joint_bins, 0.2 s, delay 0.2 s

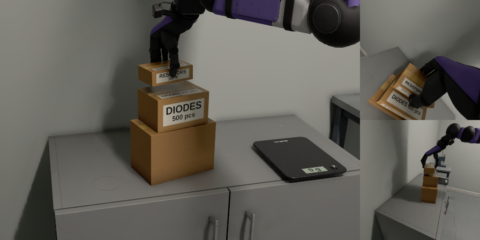R joints -29 -7 108 19 -64 -7, 394 176 265, 0 -1 -100, 96 28 0, 65, tips 15 8 122, 21 89 123, 4 88 123, -13 88 119, -28 85 106. Torso joints 576. Camera -645 436 559, 89 -26 -37, -27 -96 2

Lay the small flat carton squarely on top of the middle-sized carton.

129 128 128 126 129 129 138 128 128 128 128 128 128 128 128 128 128 128 128 128 128 128 128
